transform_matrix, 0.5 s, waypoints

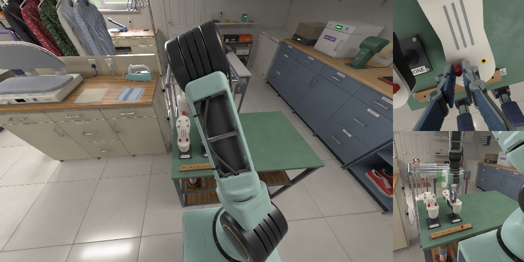R 495 21 175, 1 0 -100, -5 -100 0, 13. Base. Camera -1 128 783, 67 -6 -74, -9 -100 0
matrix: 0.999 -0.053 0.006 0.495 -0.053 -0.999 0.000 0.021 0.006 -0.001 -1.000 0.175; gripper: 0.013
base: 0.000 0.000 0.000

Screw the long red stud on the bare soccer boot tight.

matrix: 0.999 -0.047 0.005 0.495 -0.047 -0.999 0.001 0.021 0.005 -0.001 -1.000 0.175; gripper: 0.024
